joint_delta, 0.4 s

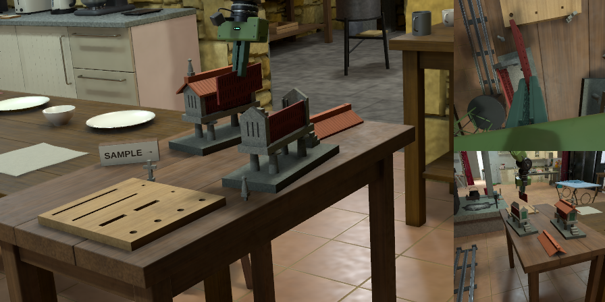R joints -2 36 103 26 35 -81, 872 89 218, 14 25 -96, 89 -45 1, 4. Torso joints 657. Base. Camera 641 1798 548, 15 -95 -28, -99 -13 -8

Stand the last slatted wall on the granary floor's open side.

R523475569526474439496 B500500500
